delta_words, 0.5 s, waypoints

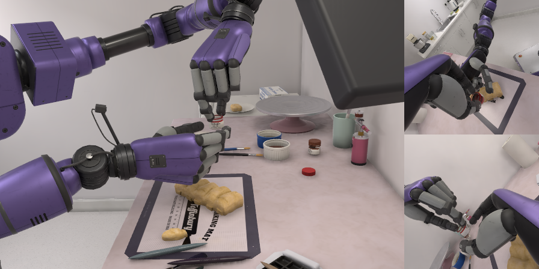R 5 327 999, 56 0 83, 83 0 -56, 37, tips 26 38 218, 26 126 219, 11 76 130, -17 70 116, -37 68 105. L 20 278 1015, 2 100 1, 56 -2 83, 13, tips 26 -55 217, 27 -109 219, 12 -78 110, -18 -75 98, -39 -73 89. Camera 506, -2 32 95, 100 6 0

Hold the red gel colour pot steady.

R away 1 close 1t500500499i500500500m500500500r500500500l500500500 L left 8 down 8 near 7 tipnear 1 tipleft 1 close 13t504481495i503518495m499499500r500499500l501500500
